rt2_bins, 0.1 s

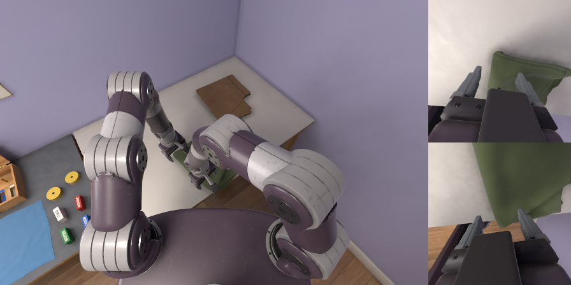R 338 37 850, 10 -10 -99, 70 -70 14, 78. L 467 168 849, 10 -10 -99, 71 -69 14, 78. Base. Head 0 58. Camera 12 1 1664, 53 0 -85, 0 -100 0

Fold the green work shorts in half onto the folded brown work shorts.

0 128 128 125 128 128 128 42 128 128 125 128 128 128 43 128 128 128 128 128
